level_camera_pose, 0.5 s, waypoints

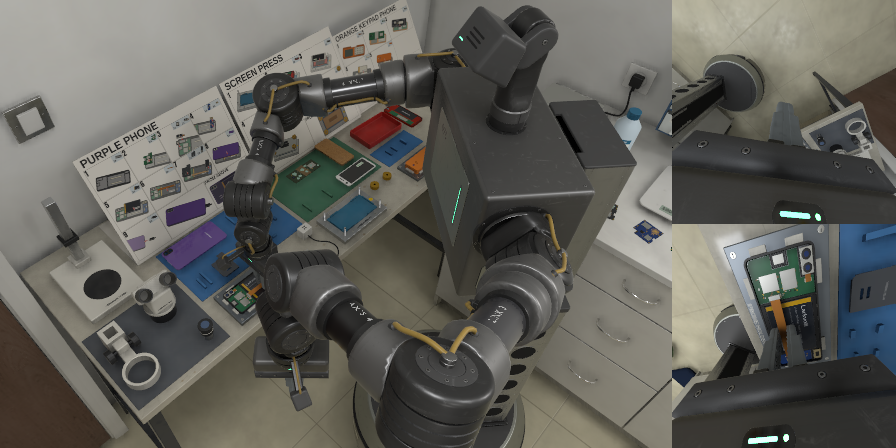R -173 1110 789, 0 100 1, -72 0 69, 10. L -63 862 404, 0 100 0, -100 0 1, 0. Base. Camera 1967, 0 75 66, 100 0 0
R457777447500600501428500569010 L484715351500600500400500501000 B500500500

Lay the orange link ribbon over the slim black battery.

R457779448500600500427500568025 B500500501
